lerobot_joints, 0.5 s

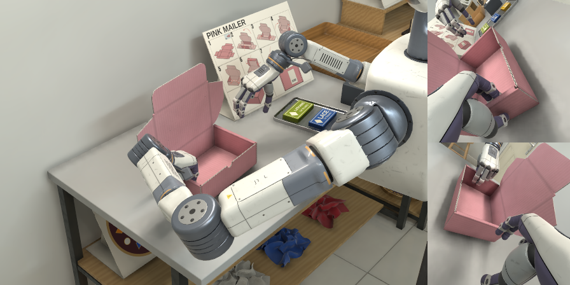R joints 35 38 -30 108 70 -74 -25, 530 -139 127, 9 10 -99, 43 89 13, 71, tips 15 4 124, 24 90 125, 7 89 125, -10 40 66, -21 39 59. L joints 51 47 -61 86 106 -62 -72, 538 173 39, 7 -15 -99, 2 99 -15, 6, tips 16 -35 123, 22 -55 123, 6 -56 123, -11 -45 57, -22 -42 51. Torso joints 670. Base. Camera -240 1121 967, 49 -68 -54, -81 -59 0
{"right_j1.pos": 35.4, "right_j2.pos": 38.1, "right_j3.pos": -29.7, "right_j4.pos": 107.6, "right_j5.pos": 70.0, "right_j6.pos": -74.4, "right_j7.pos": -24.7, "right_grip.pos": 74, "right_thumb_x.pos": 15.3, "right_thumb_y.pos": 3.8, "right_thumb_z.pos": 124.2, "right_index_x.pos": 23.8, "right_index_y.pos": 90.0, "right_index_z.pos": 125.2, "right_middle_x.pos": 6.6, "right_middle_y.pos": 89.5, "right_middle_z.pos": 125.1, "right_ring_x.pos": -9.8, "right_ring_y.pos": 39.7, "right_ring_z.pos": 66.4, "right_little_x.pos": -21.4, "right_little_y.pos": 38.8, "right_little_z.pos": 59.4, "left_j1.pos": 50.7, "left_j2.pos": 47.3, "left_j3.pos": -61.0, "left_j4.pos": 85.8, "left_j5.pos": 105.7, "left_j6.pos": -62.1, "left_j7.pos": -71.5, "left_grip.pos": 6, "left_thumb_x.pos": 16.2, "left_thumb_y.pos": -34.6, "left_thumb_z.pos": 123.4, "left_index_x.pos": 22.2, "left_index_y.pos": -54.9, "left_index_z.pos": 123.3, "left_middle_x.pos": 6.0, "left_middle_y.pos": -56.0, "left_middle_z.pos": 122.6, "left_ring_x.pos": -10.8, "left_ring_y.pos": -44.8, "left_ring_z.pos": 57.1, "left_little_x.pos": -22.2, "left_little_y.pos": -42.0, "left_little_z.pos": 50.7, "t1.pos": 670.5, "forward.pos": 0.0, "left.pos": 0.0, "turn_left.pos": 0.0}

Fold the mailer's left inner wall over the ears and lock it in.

{"right_j1.pos": 26.5, "right_j2.pos": 48.3, "right_j3.pos": -21.4, "right_j4.pos": 113.0, "right_j5.pos": 63.8, "right_j6.pos": -71.5, "right_j7.pos": -7.7, "right_grip.pos": 74, "right_thumb_x.pos": 15.4, "right_thumb_y.pos": 3.9, "right_thumb_z.pos": 124.2, "right_index_x.pos": 23.8, "right_index_y.pos": 89.3, "right_index_z.pos": 124.9, "right_middle_x.pos": 6.5, "right_middle_y.pos": 89.9, "right_middle_z.pos": 124.8, "right_ring_x.pos": -9.8, "right_ring_y.pos": 39.7, "right_ring_z.pos": 66.2, "right_little_x.pos": -21.2, "right_little_y.pos": 38.7, "right_little_z.pos": 59.5, "left_j1.pos": 50.0, "left_j2.pos": 46.3, "left_j3.pos": -61.3, "left_j4.pos": 83.9, "left_j5.pos": 106.2, "left_j6.pos": -62.2, "left_j7.pos": -72.4, "left_grip.pos": 0, "left_thumb_x.pos": 16.2, "left_thumb_y.pos": -47.4, "left_thumb_z.pos": 119.3, "left_index_x.pos": 22.7, "left_index_y.pos": -53.2, "left_index_z.pos": 122.2, "left_middle_x.pos": 5.8, "left_middle_y.pos": -53.6, "left_middle_z.pos": 121.8, "left_ring_x.pos": -10.8, "left_ring_y.pos": -43.9, "left_ring_z.pos": 56.4, "left_little_x.pos": -21.7, "left_little_y.pos": -41.5, "left_little_z.pos": 51.4, "t1.pos": 669.8, "forward.pos": 0.0, "left.pos": 0.0, "turn_left.pos": 0.0}
